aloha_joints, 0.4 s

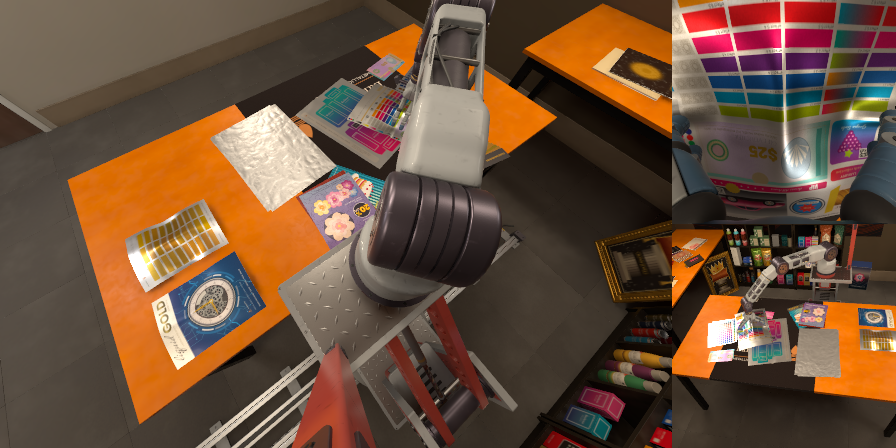R joints 51 81 49 0 50 17, 677 -574 23, 0 0 -100, 38 -92 0, 126, tips 19 -100 127, 18 102 129, -18 100 130, -18 -101 129. Torso joints 527. Base. Camera 190 156 725, 32 -23 -92, -59 -81 0
[0.890, 1.412, 0.857, 0.001, 0.872, 0.288, 1.00, 0.019, -0.100, 0.127, 0.018, 0.102, 0.129, -0.018, 0.100, 0.130, -0.018, -0.101, 0.129, 0.527, 0.000, 0.000, 0.000]

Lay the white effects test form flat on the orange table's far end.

[0.891, 1.456, 0.822, 0.003, 0.859, 0.287, 1.00, 0.019, -0.102, 0.127, 0.018, 0.103, 0.129, -0.018, 0.102, 0.128, -0.018, -0.102, 0.129, 0.527, 0.000, 0.000, 0.000]
